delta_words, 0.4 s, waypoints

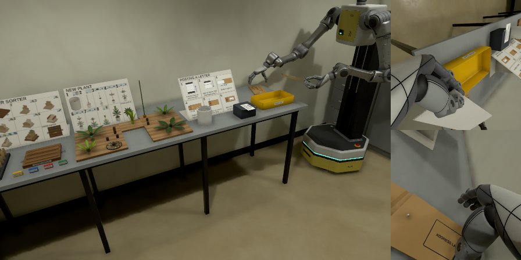R 506 699 2127, -1 100 5, -100 0 -6, 104, tips 8 -21 127, 25 123 128, 6 124 129, -11 124 124. L 783 593 1813, -81 -8 58, 35 -86 37, 0, tips 18 -45 133, 25 -59 134, 7 -58 134, -11 -70 130. Base. Camera 1530, -2 47 88, 100 5 0

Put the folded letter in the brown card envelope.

R right 2 down 62 away 4 ccw 1t500500500i500500499m500501499r500500501 L right 0 tipaway 0t503485494i498510496m499507496r499500500 B500500500
